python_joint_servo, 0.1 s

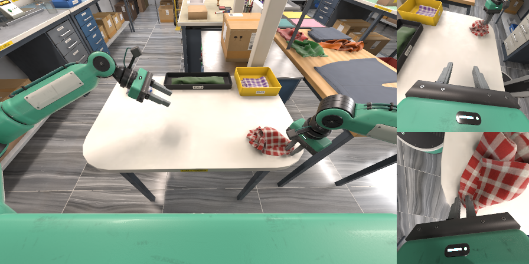R joints 105 78 -114 132 84 -79 -64, 410 -351 13, 4 2 -100, 88 47 4, 13. L joints 71 53 -65 109 117 -59 -43, 553 113 146, 1 -82 -58, -100 -1 -1, 50. Torso joints 525. Base. Head 0 52. Camera 128 0 489, 61 0 -79, 0 -100 0
right.servo_j([1.824, 1.367, -1.988, 2.309, 1.473, -1.371, -1.118])
right.gripper.move(0.013)
left.servo_j([1.240, 0.926, -1.137, 1.905, 2.036, -1.027, -0.759])
left.gripper.move(0.050)
torso.move(0.525)
base.move(0.000, 0.000, 0.000)
head.move(-0.001, 0.908)

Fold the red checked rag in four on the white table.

right.servo_j([1.816, 1.353, -1.990, 2.298, 1.469, -1.361, -1.114])
right.gripper.move(0.006)
left.servo_j([1.240, 0.925, -1.137, 1.904, 2.036, -1.028, -0.759])
